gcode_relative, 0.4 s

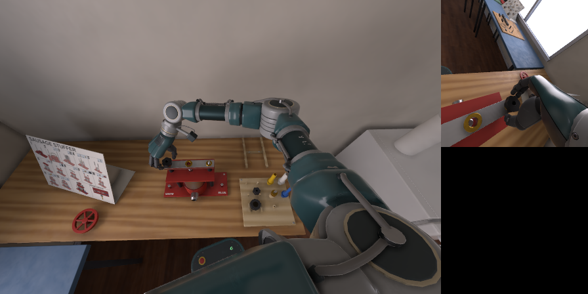R 485 74 275, 0 3 -100, -41 91 3, 46, tips 15 16 124, 24 77 126, 6 78 126, -10 40 66, -21 39 59. Base. Camera 122 -27 838, 53 -18 -83, -33 -94 0

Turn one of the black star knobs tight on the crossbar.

G91 G1 X1.1 Y0.1 Z2.0 A0.1 B0.3 C45.4 S40.8
M100 (thumb) -0.1 4.9 0.0
M100 (index) 0.0 -5.1 0.0
M100 (middle) 0.0 -5.2 0.0
